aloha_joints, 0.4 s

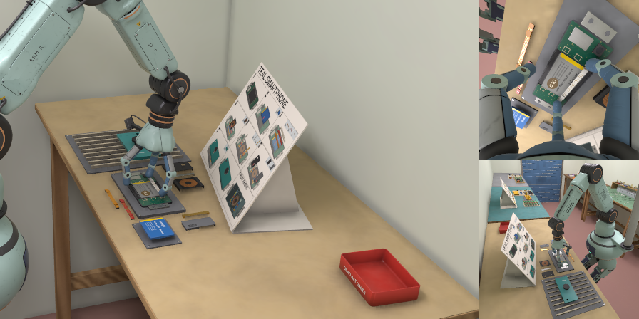R joints -15 25 112 1 44 14, 367 117 38, -19 0 -98, 98 0 -19, 90, tips 0 -49 147, 50 24 147, -49 23 147. Torso joints 240. Base. Camera -189 -1517 907, 40 82 -42, 91 -41 7
[-0.259, 0.437, 1.959, 0.016, 0.775, 0.248, 0.63, 0.000, -0.049, 0.147, 0.050, 0.024, 0.147, -0.049, 0.023, 0.147, 0.240, 0.000, 0.000, 0.000]

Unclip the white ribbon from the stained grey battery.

[-0.261, 0.428, 1.959, 0.016, 0.786, 0.249, 0.53, 0.000, -0.049, 0.147, 0.036, 0.021, 0.146, -0.034, 0.019, 0.146, 0.240, 0.000, 0.000, 0.000]
